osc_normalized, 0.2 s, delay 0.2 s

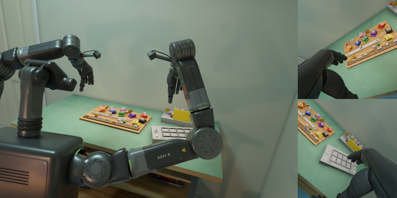R 392 -414 338, 0 0 -100, 100 0 0, 96, tips 15 -12 123, 21 106 124, 4 106 125, -13 107 122, -28 104 102. L 498 -6 303, 0 0 -100, -100 0 0, 96, tips 15 12 123, 21 -106 124, 4 -106 125, -13 -107 122, -28 -104 102. Base. Camera -397 -396 598, 94 8 -34, 12 -99 9

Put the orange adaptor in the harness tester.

[0.023, 0.002, -0.008, -0.001, 0.006, 0.000, -1.00, 0.000, 0.000, 0.000, 0.000, 0.000, 0.000, 0.000, 0.000, 0.000, 0.000, 0.000, 0.000, 0.000, 0.000, 0.000, 0.023, 0.002, -0.010, -0.001, 0.006, 0.000, -1.00, 0.000, 0.000, 0.000, 0.000, 0.000, 0.000, 0.000, 0.000, 0.000, 0.000, 0.000, 0.000, 0.000, 0.000, 0.000, 0.286, 0.050, -0.087]
